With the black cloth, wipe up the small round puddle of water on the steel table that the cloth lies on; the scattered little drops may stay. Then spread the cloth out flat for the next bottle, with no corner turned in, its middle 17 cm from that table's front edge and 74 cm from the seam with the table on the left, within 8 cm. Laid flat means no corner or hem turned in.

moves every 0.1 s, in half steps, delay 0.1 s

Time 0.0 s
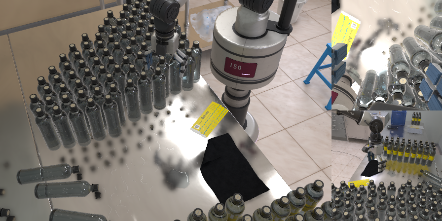C549 R500708484500600500406500535120e557616537

hold
R512498486500498500500
R530496467499494501496
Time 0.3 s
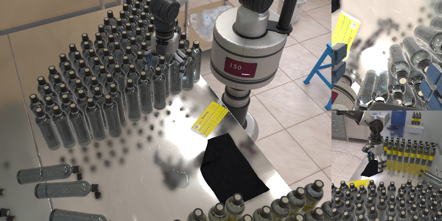C549 R500708484500600500406500535120e557616537

R551492443497492500500
R565490429497490500497
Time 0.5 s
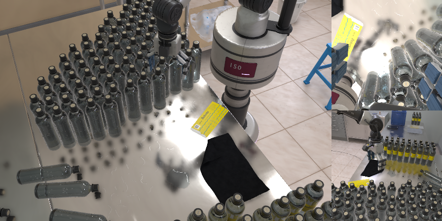C549 R503707480500600499405500533116e558616536

R573490420497488500500
R574490418496486501500
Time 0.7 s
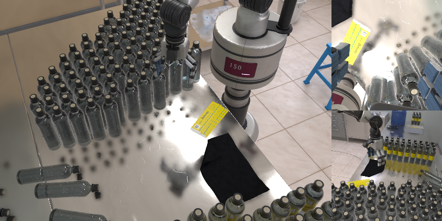C549 R510706473500600499404500529115e560616533

R573490417496486501500
R573490417494486500496
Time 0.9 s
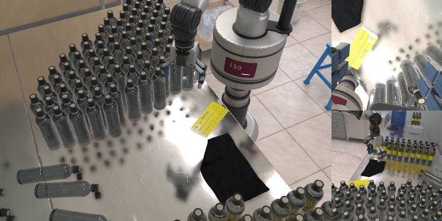C549 R517705465499600497403500525115e563616530

R573490417496488498500
R574490415496488498497
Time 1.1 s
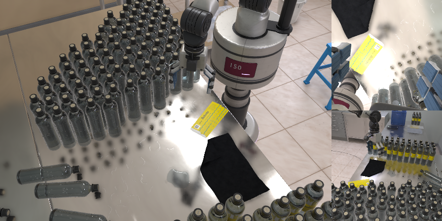C549 R524704456499600496402500520111e566617527

R576490417496488501500
R574490418496486501500
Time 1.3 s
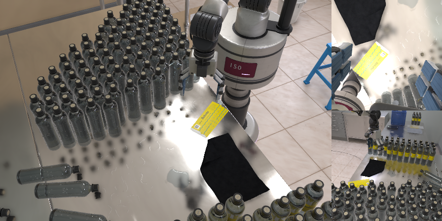C549 R531703448500600495401500516109e569619523

R574490418494486500500
R573490417496486498496
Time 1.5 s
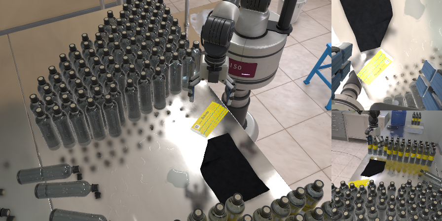C549 R539702440499600494401500512109e571621519

R573490417494488500500
R574490415494488500500
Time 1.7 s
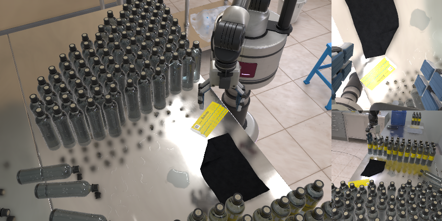C549 R546701432500600493400500507105e574624514

R568490424496488501500
R558492436497490500500
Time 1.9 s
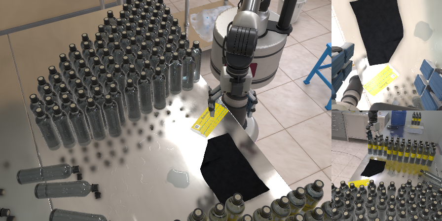C549 R553700424500600491400500503105e576628509

R539496456497494500500
R519498480
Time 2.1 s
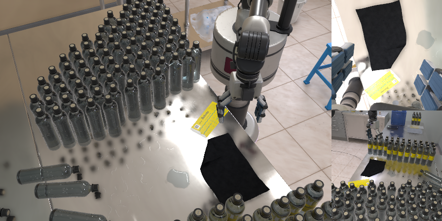C549 R558699418500600490400500500105e579633505

hold
hold
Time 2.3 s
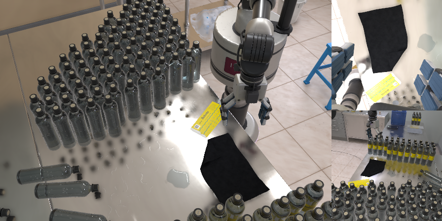C549 R560699416500599490400500499105e580636503

hold
R500518500496508501500
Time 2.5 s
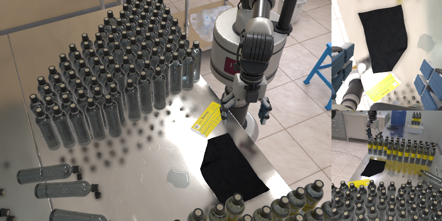C549 R560699417500599490400500499105e580635503

R500536500493518504500
R501554504491528505500
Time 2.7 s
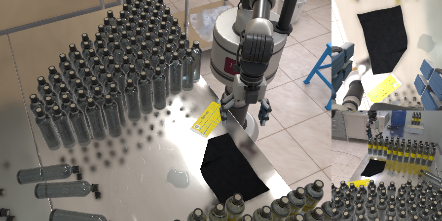C549 R560701416499599488400499503105e580635503

R501562504488534508500
R501570504488536508500
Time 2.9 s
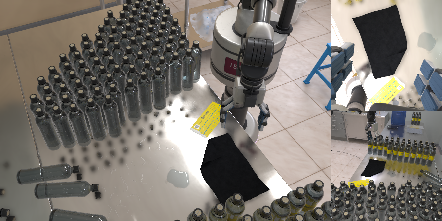C549 R560707417496599486401497513105e581632505

R501570504487536509500
R498570504488536508500
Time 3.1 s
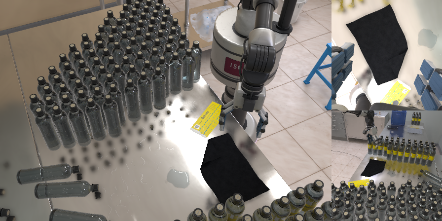C549 R560714417491598482403495525105e582630506

R501568504487536507500
R501568504486534508500
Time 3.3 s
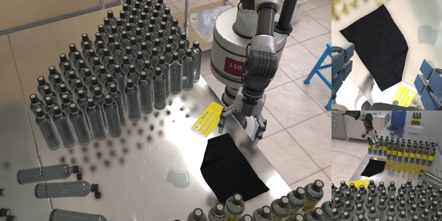C549 R560720418486597480407494537105e583630506

R501570504487536509500
R500570506488536508500
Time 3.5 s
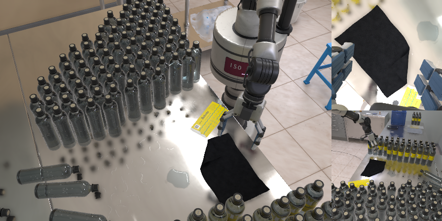C549 R560727418481595477413494548105e585630506

R501570504488536508500
R500570506487536509500
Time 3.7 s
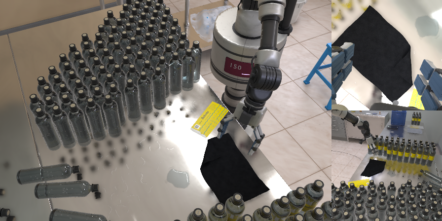C549 R560734418475594476420494559105e586632504

R501570504487536509500
R501570504487536507500
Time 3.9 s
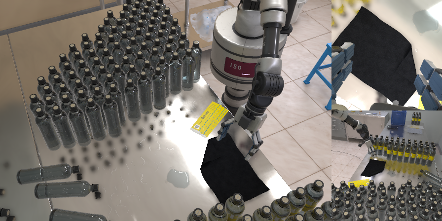C549 R560741419469592476428494569105e588634502

R500570503487536507500
R500570506487536509500
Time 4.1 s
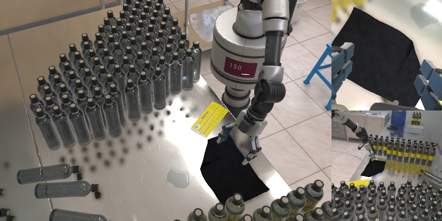C549 R560748419464590476437496577105e589638499

R501570507487536509500
R501570504490530507500
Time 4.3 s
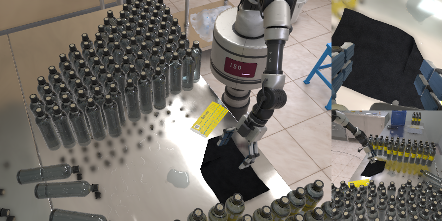C549 R560755420459588477447497585105e591642497

R500572503493522504500
R499566501496512504500
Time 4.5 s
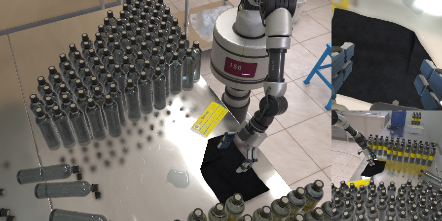C549 R560762420455587478455499590105e592648494

R500556503
R501532501
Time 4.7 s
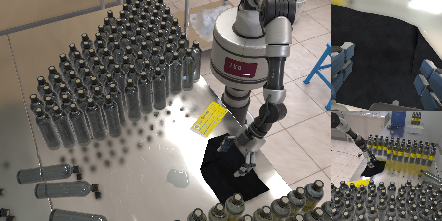C549 R560768420453586479459500591105e593653491

hold
hold
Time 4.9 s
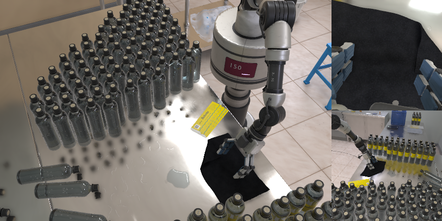C549 R560771421453586479459500591105e593656490

hold
R500502500
